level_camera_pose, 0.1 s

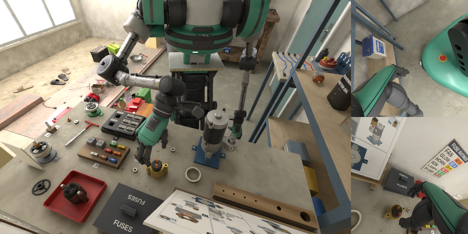R -59 453 296, 0 100 -1, -63 -1 -78, 64, tips 15 7 125, 24 86 125, 6 86 125, -10 40 67, -21 39 60. L 429 958 795, -1 88 48, -4 -48 88, 96, tips 15 12 123, 21 -106 124, 4 -106 125, -13 -107 122, -28 -104 102. Base. Camera 1447, 1 70 72, 100 -1 0
R485613324500600499437499422064t500500500i500500500m500500500r500500500l500500500 L607740449499588548496452588096t500500500i500500500m500500500r500500500l500500500 B500500500

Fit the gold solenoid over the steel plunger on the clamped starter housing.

R485615324500600499437499422065m501500500r500501499
